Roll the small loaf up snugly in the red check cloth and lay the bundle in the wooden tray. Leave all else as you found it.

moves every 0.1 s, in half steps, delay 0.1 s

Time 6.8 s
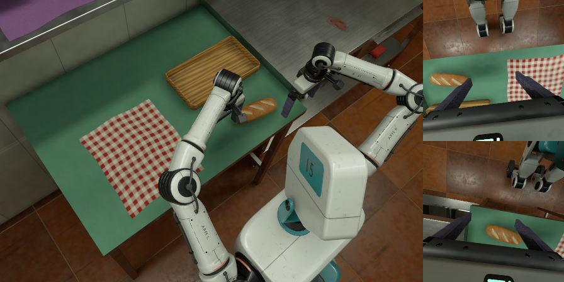C563 R598777429500600500424500435128e667718401 L526769396500600500424500435128e496715328

hold
E510503
E536509
E567516
E589521
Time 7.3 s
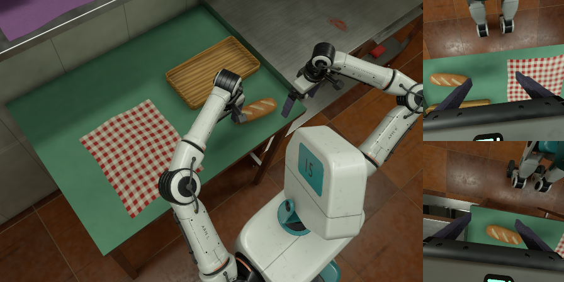C563 R598777429500600500424500435128e667718401 L526769396500600500424500435128e496715328

E591521
E570517
hold
hold
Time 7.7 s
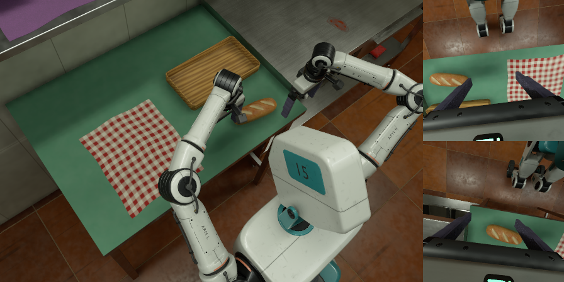C563 R598777429500600500424500435128e667718401 L526769396500600500424500435128e496715328

hold
hold
hold
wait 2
B504500502
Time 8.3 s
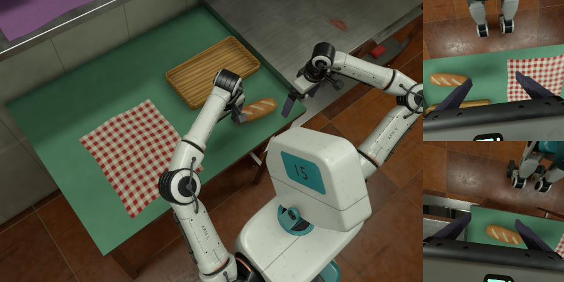C563 R598777429500600500424500435128e667718401 L526769396500600500424500435128e496715328

B516500507
B532500513
B545501519
B551501522
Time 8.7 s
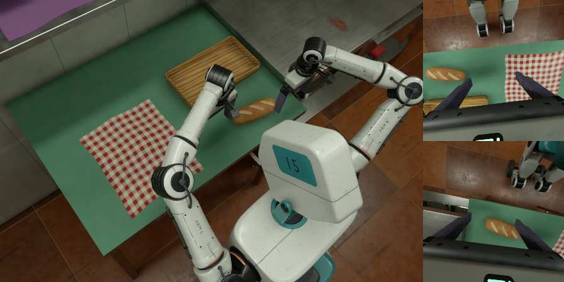C563 R589776436500600500426500433128e661719408 L517769401500600500426500433128e492715331

B549501521
B540501517
B525500510
hold
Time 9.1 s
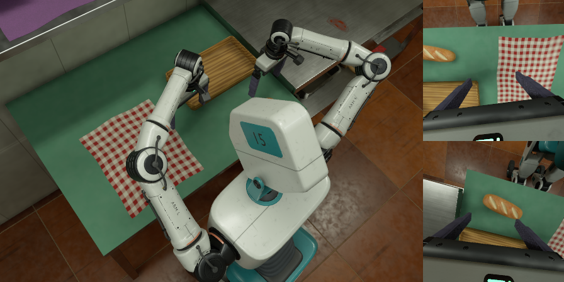C563 R567777451500600500430500429128e640718428 L498769412500600500430500429128e476715340

hold
hold
hold
hold
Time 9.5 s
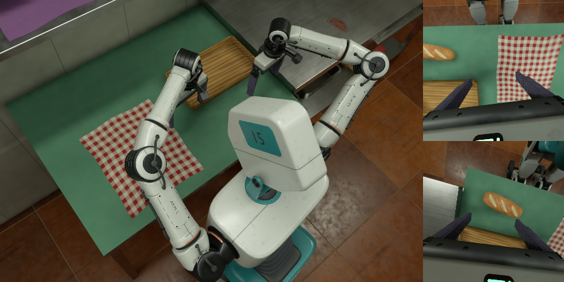C563 R567776451500600500430500429128e638718430 L498769411500600500430500429128e475715341

hold
hold
hold
R502500501500504500500
R506500502500508500500
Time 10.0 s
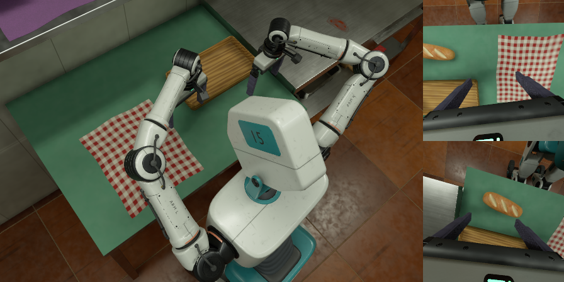C563 R567777451500600500430500429128e638718430 L498769412500600500430500429128e475715341

R512498504500512503500
R515498504500518503500e519508492
R519498504499524504500e520506487
R520498503499526504500e522508487
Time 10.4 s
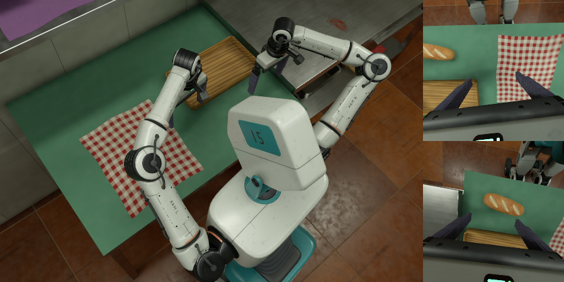C563 R570776452498600500422499437128e641720429 L498769412500600500430500429128e475715341

R523500502498530503500e526514489
R525502504496534505500e526518489
R525504504495538506500e530522487
R523506500495540506500e530526487
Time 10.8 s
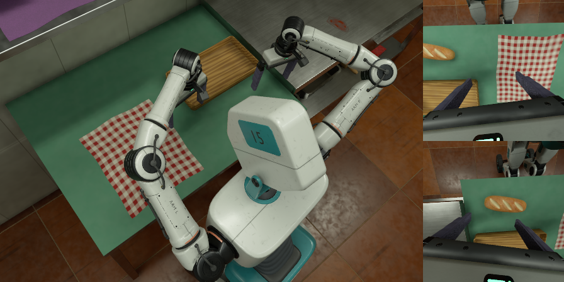C563 R575776453494600499409494458128e646723426 L498769412500600500430500429128e474715341

R522508497495542506500e528530489
R520510497492542507500
R516512495490542507500
R512514491487542508500e521538496
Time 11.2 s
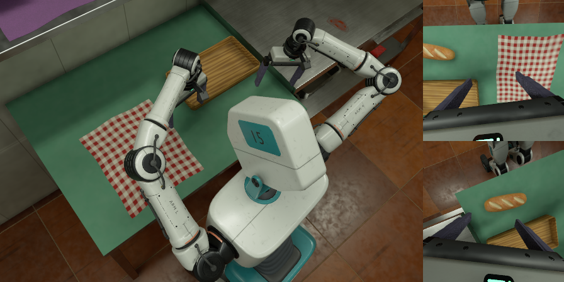C563 R579778452487599497401487489128e653730424 L498769412500600500430500429128e474715341

R506514489487544508500e518542499
R500514490488542506500e513542502
R494516488486540505500e508542506
R491516486484538505500e503542510
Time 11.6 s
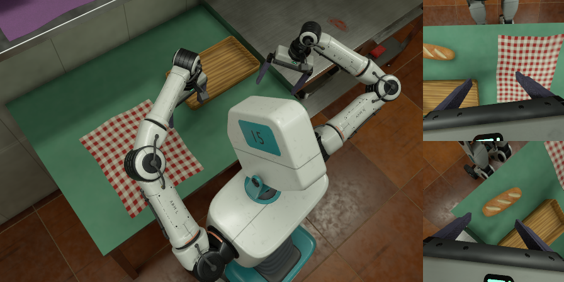C563 R580781450480598493404482522128e657739423 L498769412500600500430500429128e474715341

R486514485485538504500e502542511
R482512484486536502500e495542516
R478510483486532502500e491538518
R476508482486530499500e487530520
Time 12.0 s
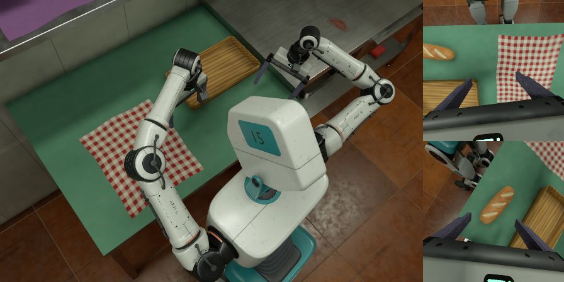C563 R577784446474596488415484550128e657748426 L498769412500600500430500429128e475715341

R476504482487528498500e486524522
R476502485490528497500e484518521
R475502486490526497500e484514521
R476502485491524496500e482512521
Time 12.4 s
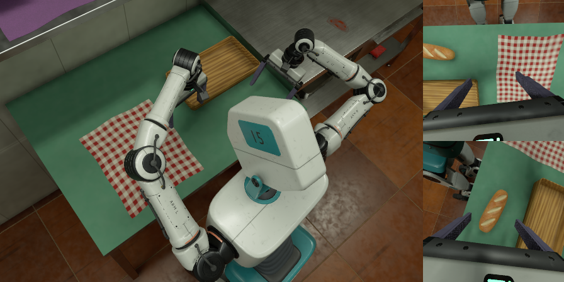C563 R571785443473595485427490568128e654753430 L498769412500600500430500429128e475715341

R480498487494522495500
R481496488496520495500
R484496488496518495500
R486498489496516495500e486498512
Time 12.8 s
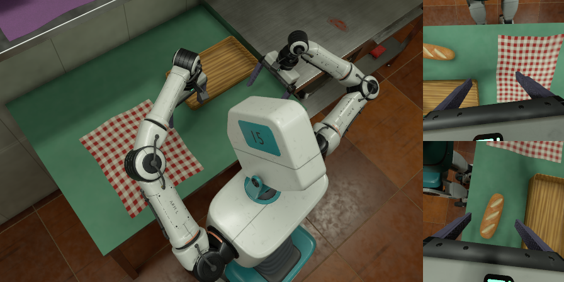C563 R567785440474595485439496579128e650755434 L498769412500600500430500429128e475715341

R488498493498516496500e484498511
R489496494498514496500e490492507 Le501500498
R494496495501510496500
R492494497501510496500
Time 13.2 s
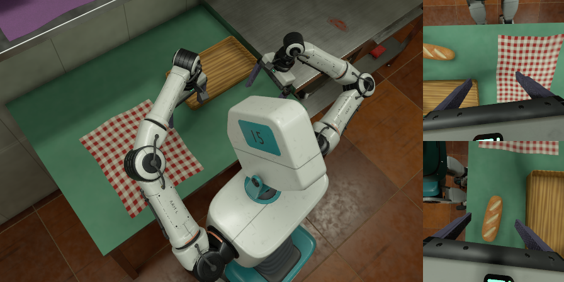C563 R565785439476596486448499585128e646755437 L498769412500600500430500429128e474714341

R495496496500508497500
R498500499
R498500499500502500500
hold
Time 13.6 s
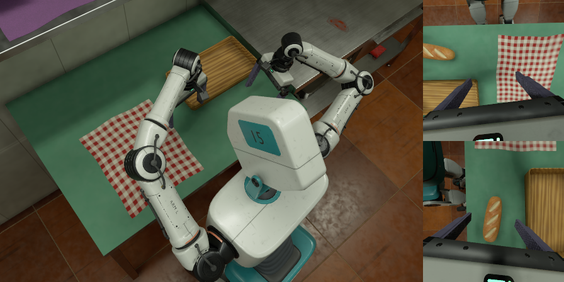C563 R564784438477597488452500588128e645754438 L498769412500600500430500429128e475714341

hold
hold
R503512502500500500473 L490506483500500500486
R505526504500502500466 L478512463500502500472
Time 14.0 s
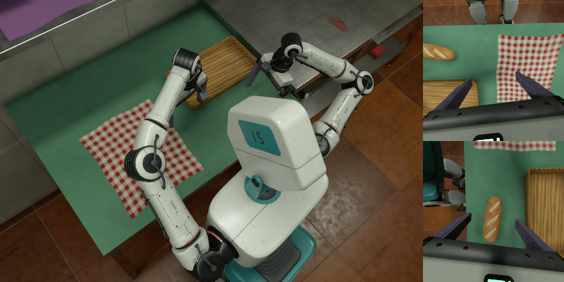C563 R564784438477597488452500588128e645754438 L498769411500600500430500429128e475714341

R505544504 L459518434500504500500
R505560506500502500460 L446524412500504500460
R505568504500502500461 L438528396500504500479
R503564502500500500468 L435532391498506499484e429514394
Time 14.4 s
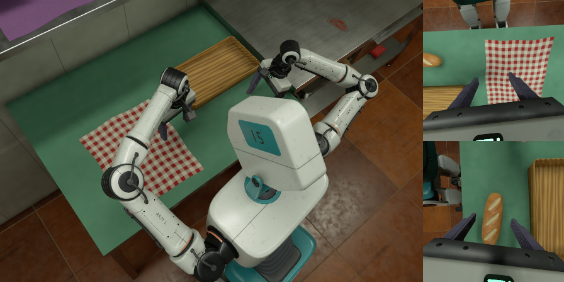C563 R565795439477597488454500589091e649755435 L488774396500600501428500431086e462714329

R502554501 L434532388498506499500e439520389
R500544500 L433532390497506500486e447528388
R500530500 L433532390497506500500e455534386
R500520503500500500497 L433532390497506500486e466540382
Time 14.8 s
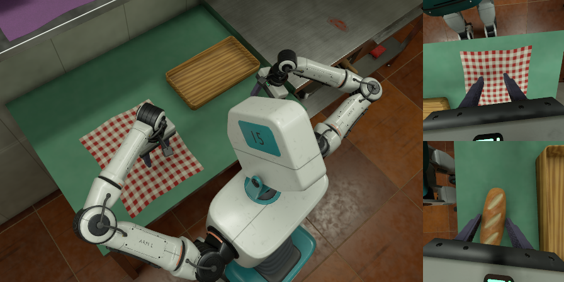C563 R565806439477597488453500589072e652756432 L474781372500600501425501434058e448719305

R500510503 L431532388497506500500e476546379
R499508502502502501496 L433532390497506500491e487552380
R499504502 L433530392497506500500e498556386
R499504502500500500500 L437528398e508558393
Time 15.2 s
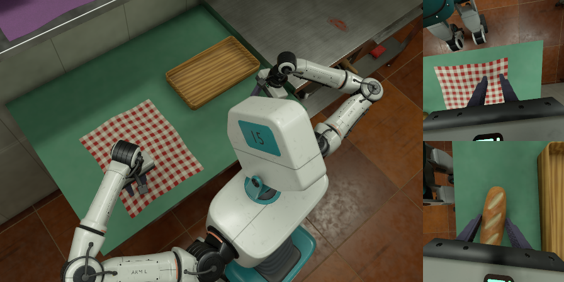C563 R565807439477596488454500589068e653756431 L460788348500600501422501437035e442729278

L450522420497504500500e512546417
R500500500500500500490 L465516444e512532444
R500500500500500500490 L480508470
R500500500500500500490
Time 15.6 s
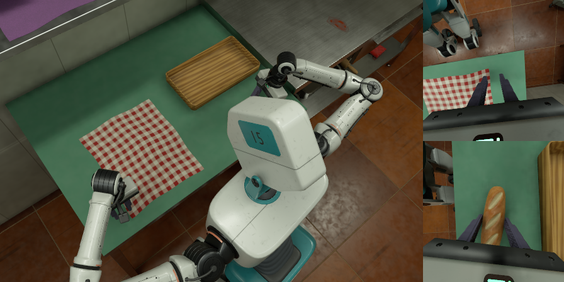C563 R565808439477596488454500589061e653756431 L450792332500600500421501439035e445740259

hold
L499500502500500500500
L498500499
hold
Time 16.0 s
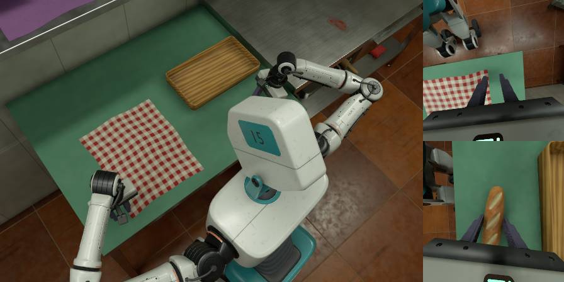C563 R565808439477596487454501589055e653756431 L450793332500600500420500439035e445740258

R499498502
R499492502
R498482499
R492466494
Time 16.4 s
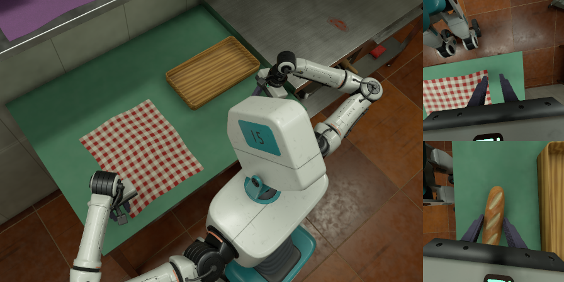C563 R565807439477596487454501589055e652756432 L450792331500600500421500439035e445740258

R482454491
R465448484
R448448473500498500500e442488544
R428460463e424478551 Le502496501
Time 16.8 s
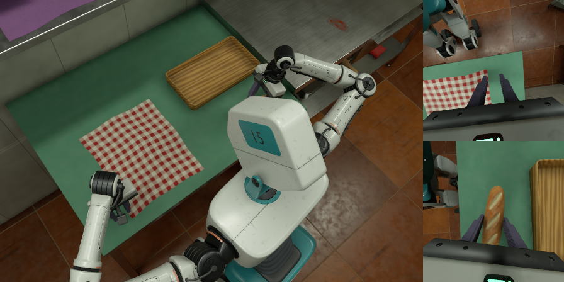C563 R558795436477596488453500588055e644755439 L450792332500600500421500439035e445740258

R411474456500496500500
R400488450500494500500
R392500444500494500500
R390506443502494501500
